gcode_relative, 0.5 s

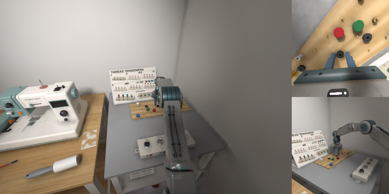R 713 -157 27, 0 1 -100, 66 75 1, 34. Base. Camera 9 128 634, 79 -20 -57, -25 -97 0

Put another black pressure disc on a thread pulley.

G91 G1 X0.3 Y0.0 Z-3.8 A0.0 B0.0 C0.0 S0.0
